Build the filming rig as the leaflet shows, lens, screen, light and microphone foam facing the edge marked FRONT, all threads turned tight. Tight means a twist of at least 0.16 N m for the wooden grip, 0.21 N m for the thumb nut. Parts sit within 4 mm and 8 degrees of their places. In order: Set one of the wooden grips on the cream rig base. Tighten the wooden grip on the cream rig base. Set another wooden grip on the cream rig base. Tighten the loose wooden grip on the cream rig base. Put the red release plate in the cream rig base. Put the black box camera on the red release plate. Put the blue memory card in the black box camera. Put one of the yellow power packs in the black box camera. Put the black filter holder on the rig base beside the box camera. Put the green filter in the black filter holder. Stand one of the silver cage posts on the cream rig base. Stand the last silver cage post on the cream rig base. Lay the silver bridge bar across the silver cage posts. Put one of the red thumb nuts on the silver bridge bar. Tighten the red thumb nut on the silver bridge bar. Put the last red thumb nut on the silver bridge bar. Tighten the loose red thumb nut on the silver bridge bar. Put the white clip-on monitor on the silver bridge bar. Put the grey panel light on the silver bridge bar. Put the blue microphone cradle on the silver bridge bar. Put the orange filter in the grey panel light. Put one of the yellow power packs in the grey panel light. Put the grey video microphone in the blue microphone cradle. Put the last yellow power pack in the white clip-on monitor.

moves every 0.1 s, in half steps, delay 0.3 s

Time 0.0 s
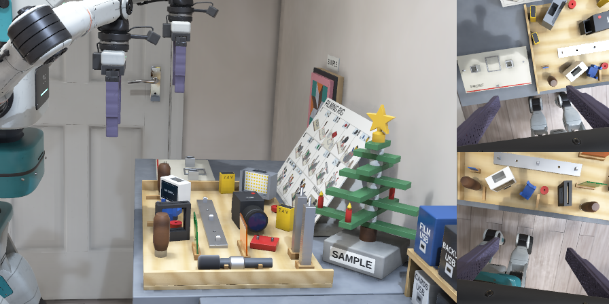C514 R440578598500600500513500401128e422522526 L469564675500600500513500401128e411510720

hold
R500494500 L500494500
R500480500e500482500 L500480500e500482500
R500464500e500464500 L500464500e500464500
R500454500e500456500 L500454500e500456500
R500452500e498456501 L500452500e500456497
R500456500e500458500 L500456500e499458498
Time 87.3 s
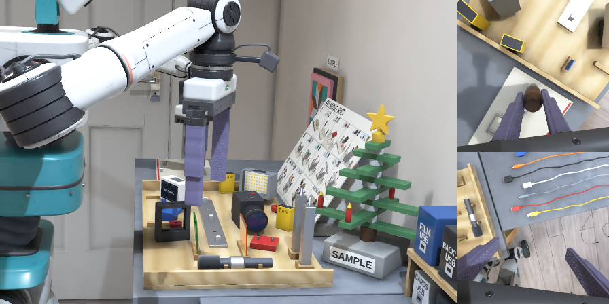C514 R496576486500600500477500403128e448536436 L483620685500600500433500426033e410540703

L500500500500590500500e502492499
L500500500500606500500
L500500500500606500500
L500500500500606500500
L500500500500606500500
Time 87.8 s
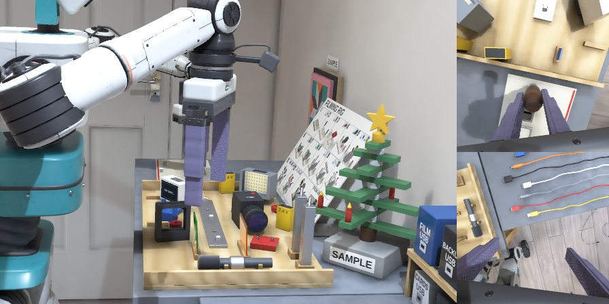C514 R496576486500600500477500403128e448536436 L483620685500600500408500461033e410540703

L500500500500606500500
L500500500500606500500e500498500
L500500500500606500500
L502500499500606500500
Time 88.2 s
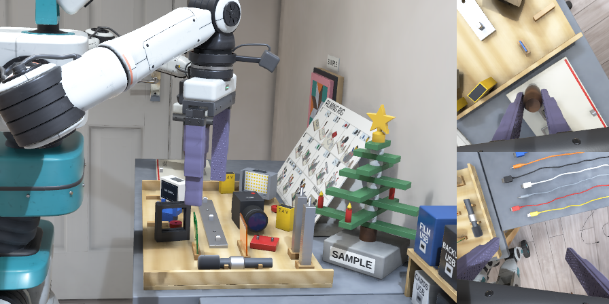C514 R496576486500600500477500403128e448536436 L482620685500600500408500540033e410540703

L502500499499606498500
L502500499499606498500e502494499
L502500499500606500500
L502500499499606498500
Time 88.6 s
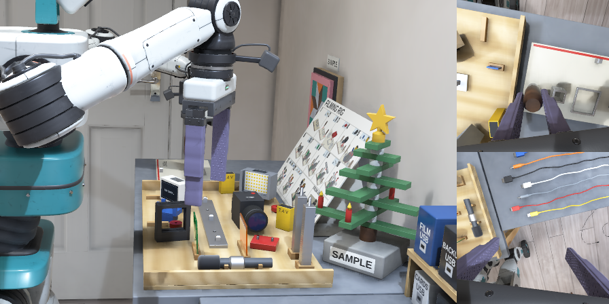C514 R496576486500600500477500403128e448536436 L482620685500600500475500597033e410541703

L502500499499606498500
L502500499500608500500
L502500499497608500500
L502500499497606500500
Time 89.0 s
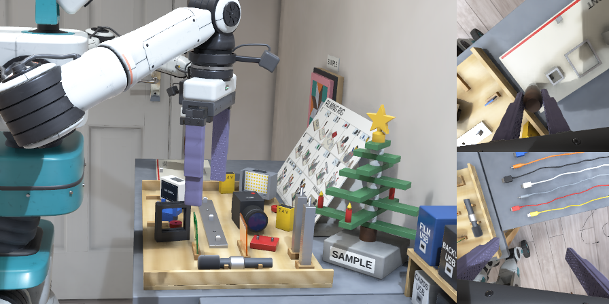C514 R496576486500600500477500403128e448536436 L482620685500600500552500585033e410540703

L500500497500606500500e500498500
L500500497500606500500
L500500497498606501500
L500500497498606501500
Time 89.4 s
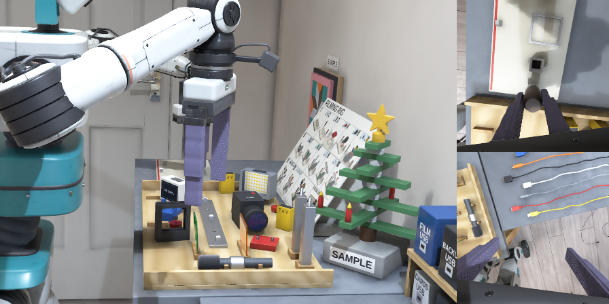C514 R496576486500600500477500403128e448536436 L482620685500600500598500520033e410541703

L500500497500606500500e502494499
L500500497498606501500
L500500497498606501500
L499500498500604500500
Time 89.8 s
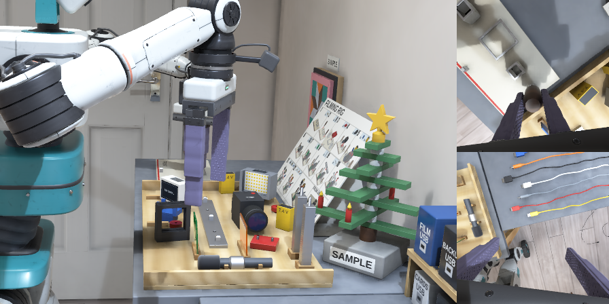C514 R496576486500600500477500403128e447536436 L483620685500600500583500444033e410541703

L499500498500588500500
L499500498500568500510
L499500498500538500508
hold
